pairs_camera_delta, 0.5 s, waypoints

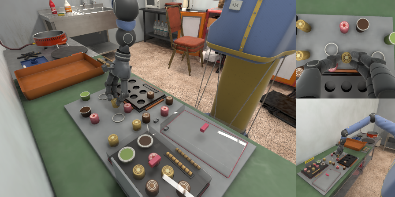R -144 1 699, -23 89 40, -63 -45 63, 24, tips 0 -24 176, 15 23 178, -15 22 178. Camera 490, -2 -80 -60

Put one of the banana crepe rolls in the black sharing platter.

position x=+31 y=-67 z=+69 rotation rx=+0.3 ry=+3.5 rz=+2.6 grip=-15 thumb thumb_x=+0 thumb_y=+3 thumb_z=-1 index index_x=+0 index_y=-2 index_z=+0 middle middle_x=+0 middle_y=-3 middle_z=-1
